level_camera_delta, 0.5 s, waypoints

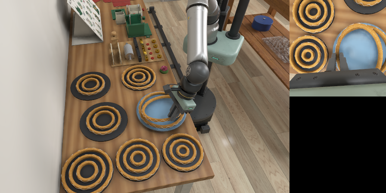R 108 721 535, -32 94 -13, -37 0 93, 10. Camera 1621, 0 75 67, 100 0 0

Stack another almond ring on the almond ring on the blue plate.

R500532502500500500498
